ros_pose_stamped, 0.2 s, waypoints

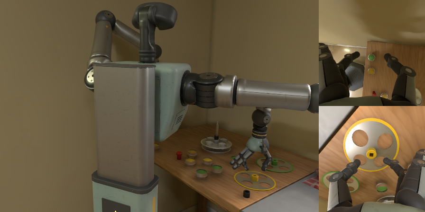R 327 -402 63, 1 2 -100, -44 90 1, 56, tips 0 -38 145, 23 101 131, 0 36 146, -23 99 133. L 497 276 300, 24 44 -87, 87 -49 0, 59, tips 0 40 145, 23 -101 131, 0 -38 147, -23 -102 129. Base. Camera -836 -468 582, 88 41 -22, 42 -91 1
right_pose: {position: {x: 0.3272, y: -0.4016, z: 0.0630}, orientation: {x: -0.223, y: 0.975, z: 0.007, w: 0.007}}
right_gripper: {position: 0.0557}
right_thumb: {thumb_x: 0.0000, thumb_y: -0.0376, thumb_z: 0.1450}
right_index: {index_x: 0.0230, index_y: 0.1010, index_z: 0.1307}
right_middle: {middle_x: 0.0000, middle_y: 0.0357, middle_z: 0.1465}
right_ring: {ring_x: -0.0230, ring_y: 0.0986, ring_z: 0.1327}
left_pose: {position: {x: 0.4975, y: 0.2760, z: 0.2996}, orientation: {x: -0.833, y: -0.489, z: -0.221, w: 0.132}}
left_gripper: {position: 0.0594}
left_thumb: {thumb_x: 0.0000, thumb_y: 0.0396, thumb_z: 0.1448}
left_index: {index_x: 0.0230, index_y: -0.1006, index_z: 0.1310}
left_middle: {middle_x: 0.0000, middle_y: -0.0375, middle_z: 0.1468}
left_ring: {ring_x: -0.0230, ring_y: -0.1025, ring_z: 0.1290}
base: {forward: 0.0000, left: 0.0000, turn_left: 0.000}

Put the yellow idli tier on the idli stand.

right_pose: {position: {x: 0.3271, y: -0.4016, z: 0.0630}, orientation: {x: -0.224, y: 0.975, z: 0.007, w: 0.007}}
right_gripper: {position: 0.0559}
right_thumb: {thumb_x: 0.0000, thumb_y: -0.0377, thumb_z: 0.1453}
right_index: {index_x: 0.0230, index_y: 0.1025, index_z: 0.1289}
right_middle: {middle_x: 0.0000, middle_y: 0.0352, middle_z: 0.1470}
right_ring: {ring_x: -0.0230, ring_y: 0.1015, ring_z: 0.1299}
left_pose: {position: {x: 0.4974, y: 0.2762, z: 0.2996}, orientation: {x: -0.833, y: -0.490, z: -0.219, w: 0.132}}
left_gripper: {position: 0.0597}
left_thumb: {thumb_x: 0.0000, thumb_y: 0.0396, thumb_z: 0.1456}
left_index: {index_x: 0.0230, index_y: -0.1036, index_z: 0.1280}
left_middle: {middle_x: 0.0000, middle_y: -0.0379, middle_z: 0.1468}
left_ring: {ring_x: -0.0230, ring_y: -0.1021, ring_z: 0.1294}
base: {forward: 0.0006, left: 0.0000, turn_left: 0.000}
